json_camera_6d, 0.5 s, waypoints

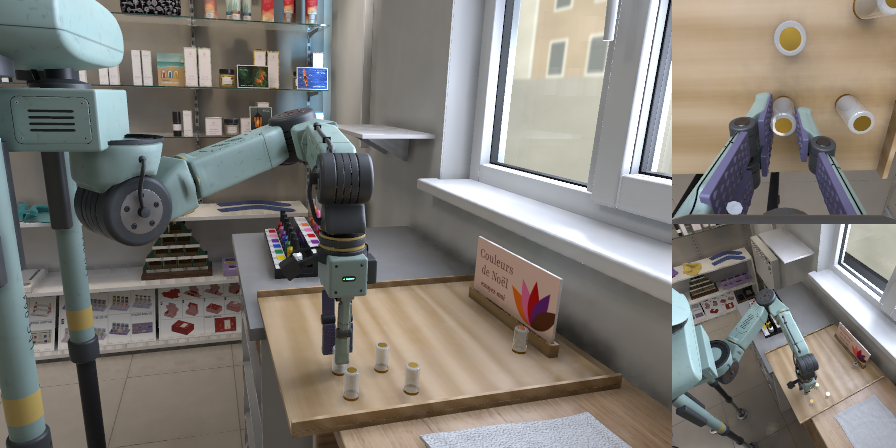R 5 177 712, -2 97 25, 22 25 -94, 19. Base. Camera 402, 2 -97 -25
{"arm": {"position": [0.005, 0.177, 0.712], "rotation": [0.976, -0.038, 0.214, 0.216, 0.252, -0.943], "gripper": 0.019}, "base": [0.000, 0.000, 0.000]}

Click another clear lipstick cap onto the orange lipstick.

{"arm": {"position": [0.006, 0.123, 0.714], "rotation": [0.976, -0.038, 0.213, 0.215, 0.252, -0.943], "gripper": 0.010}, "base": [0.000, 0.000, 0.000]}
